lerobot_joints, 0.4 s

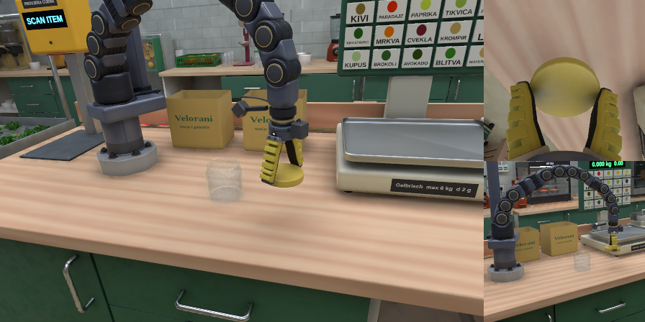R joints -10 21 2 16 -3 18 9, 503 70 105, 0 0 -100, 0 100 0, 61. Camera 814 -336 352, -66 64 -41, 71 70 -6
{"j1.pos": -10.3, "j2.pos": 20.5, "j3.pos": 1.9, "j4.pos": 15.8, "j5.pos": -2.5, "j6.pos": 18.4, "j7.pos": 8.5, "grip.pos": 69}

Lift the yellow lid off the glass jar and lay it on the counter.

{"j1.pos": -10.6, "j2.pos": 24.8, "j3.pos": 2.1, "j4.pos": 12.7, "j5.pos": -1.7, "j6.pos": 18.2, "j7.pos": 7.6, "grip.pos": 58}
